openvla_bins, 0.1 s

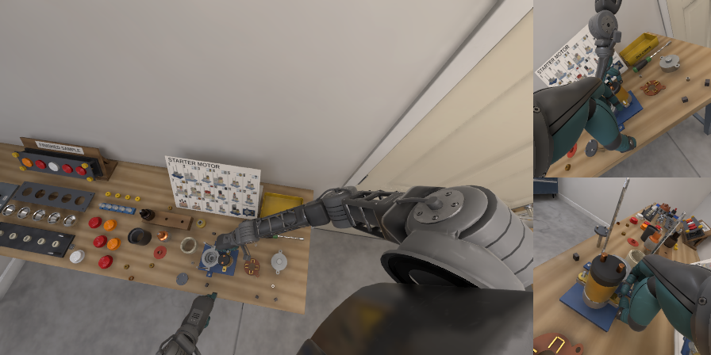R -171 321 910, 0 57 82, -100 -3 2, 0, tips 14 37 106, 19 55 108, 6 44 74, -10 40 66. L -196 458 728, 0 43 90, -24 88 -41, 36, tips 15 -12 124, 16 -82 126, 6 -43 74, -10 -40 66. Base. Camera 1027, 0 -43 -90

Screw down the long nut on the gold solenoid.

128 128 128 128 128 128 0 129 125 129 127 132 129 128 129 129 128 128 128 128 128 128 128 128 128 96 128 128 128 128 128 128 128 128 128 128 128 128 128 128 128
